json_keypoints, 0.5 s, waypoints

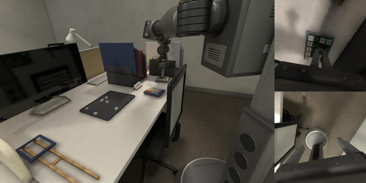R 351 -163 1034, 0 0 -100, 0 -100 0, 110. L 631 216 797, 0 0 -100, 93 -37 0, 10. Camera -436 486 1184, 90 -4 -43, -7 -100 -6
{"right": {"points": [351.1, -163.2, 1153.7, 351.1, -98.2, 1033.7, 351.1, -228.2, 1033.7]}, "left": {"points": [631.3, 216.4, 916.6, 645.2, 211.0, 796.6, 617.5, 222.0, 796.6]}}

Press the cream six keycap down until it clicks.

{"right": {"points": [351.1, -163.1, 1153.7, 351.1, -98.1, 1033.7, 351.0, -228.1, 1033.8]}, "left": {"points": [631.6, 216.4, 904.3, 644.4, 211.5, 784.3, 618.8, 221.6, 784.3]}}
